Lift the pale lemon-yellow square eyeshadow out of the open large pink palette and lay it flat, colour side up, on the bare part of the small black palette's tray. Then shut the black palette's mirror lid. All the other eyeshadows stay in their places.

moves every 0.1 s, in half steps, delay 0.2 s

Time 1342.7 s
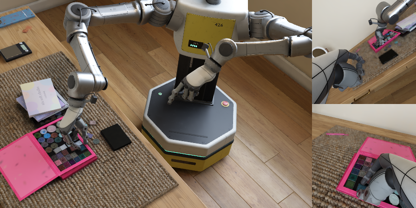C547 R451822492541588477424520438006t516534634i517566635m507547580r489543571e436766609 L546786522487599490577517561000t527415602i531381631m506456571r490459563e661736555

hold
R502498504
hold
R503498501
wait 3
R501498502
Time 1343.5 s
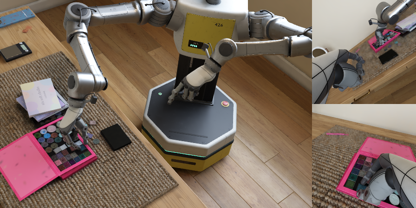C547 R451823492541588477424520438006t516534634i517566635m507547580r489543571e436766609 L545786522487599490577517561000t527415602i531381631m506456571r490459563e661736555

hold
hold
hold
R503498503
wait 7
R503498503
hold
hold
hold
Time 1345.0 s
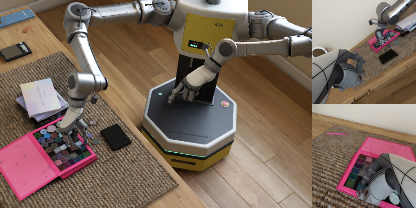C547 R451823492541588477424520438006t516534634i517566635m507547580r489543571e436766609 L545786522487599490577517561000t527415602i531381631m506456571r490459563e661736555

R503496503
hold
hold
R505498502
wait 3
R501498502
hold
R499496503
hold
R500496504
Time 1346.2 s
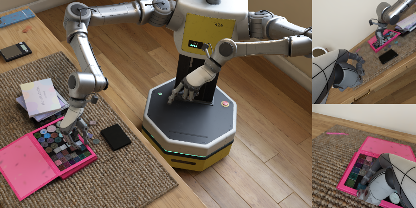C547 R452823492541588477424520438006t516534634i517566635m507547580r489543571e436766609 L545786522487599490577517561000t527415602i531381631m506456571r490459563e661736555

R500498506
R499498507
hold
R500496504
R498496505
